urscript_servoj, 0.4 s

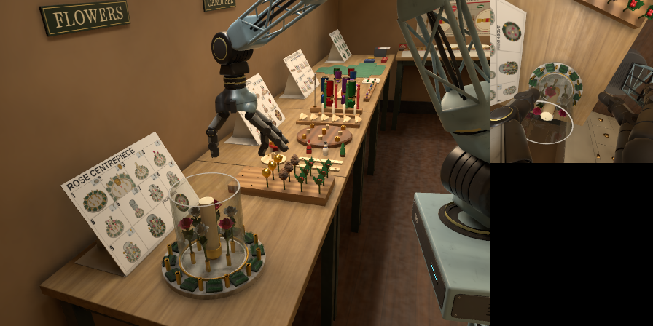R joints -24 23 -50 104 23 64 139, 638 -145 287, 0 6 -100, -99 -11 0, 109, tips 0 -71 177, 30 125 157, 0 62 178, -30 125 156. Torso joints 451. Camera 377 817 692, 23 -88 -41, -97 -22 -7
servoj([-0.4228, 0.3966, -0.8753, 1.8172, 0.3933, 1.1203, 2.4284])
rq_move(72)
set_thumb([0.000, -0.071, 0.177])
set_index([0.030, 0.125, 0.157])
set_middle([0.000, 0.062, 0.178])
set_ring([-0.030, 0.125, 0.156])
set_torso([0.451])

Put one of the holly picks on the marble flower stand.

servoj([-0.2704, 0.4205, -0.9092, 1.8741, 0.4791, 1.1052, 2.4038])
rq_move(120)
set_thumb([0.000, -0.058, 0.176])
set_index([0.030, 0.124, 0.157])
set_middle([0.000, 0.043, 0.178])
set_ring([-0.030, 0.124, 0.157])
